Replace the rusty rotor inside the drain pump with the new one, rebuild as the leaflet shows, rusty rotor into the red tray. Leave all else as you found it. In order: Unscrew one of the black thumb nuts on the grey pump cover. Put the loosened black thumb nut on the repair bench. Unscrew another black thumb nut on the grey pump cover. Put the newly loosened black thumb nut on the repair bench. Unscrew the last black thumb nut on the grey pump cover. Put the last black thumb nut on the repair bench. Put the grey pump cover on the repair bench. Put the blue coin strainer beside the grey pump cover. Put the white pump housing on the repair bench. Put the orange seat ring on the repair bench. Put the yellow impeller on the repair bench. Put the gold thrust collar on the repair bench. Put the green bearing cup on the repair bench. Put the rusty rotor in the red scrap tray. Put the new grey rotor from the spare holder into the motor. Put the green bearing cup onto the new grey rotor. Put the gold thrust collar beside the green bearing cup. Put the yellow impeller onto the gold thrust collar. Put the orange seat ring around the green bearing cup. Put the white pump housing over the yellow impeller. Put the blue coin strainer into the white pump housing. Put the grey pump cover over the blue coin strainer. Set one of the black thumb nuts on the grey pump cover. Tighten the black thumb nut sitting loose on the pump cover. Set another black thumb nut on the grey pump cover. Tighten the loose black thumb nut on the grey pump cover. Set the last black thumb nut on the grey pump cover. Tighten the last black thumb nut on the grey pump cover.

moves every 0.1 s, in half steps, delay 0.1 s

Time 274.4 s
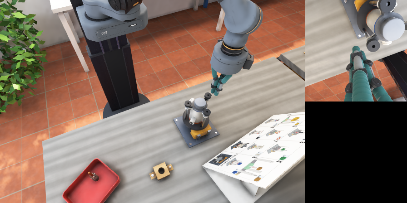C554 R553639365501600499428500431002e513529394

R440502475
R476502458
R504500476
R514500508
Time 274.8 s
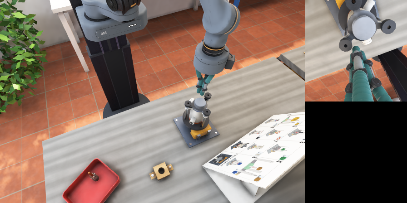C554 R543640360500600500427500431002e508528389

R526500524
R542500522
R544498502
R538500480
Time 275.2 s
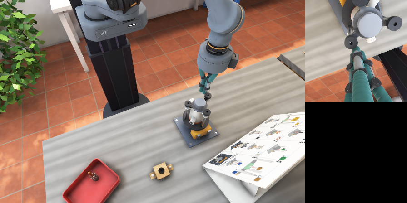C554 R549639364499600500427500431002e512530392

R532500468
R526500466
R518500466
R504500458
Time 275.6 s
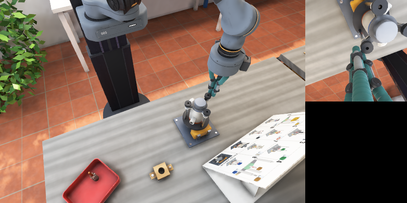C554 R555639359500600501428500431002e515535388

R484500460
R466500470
R474502484
R506502494
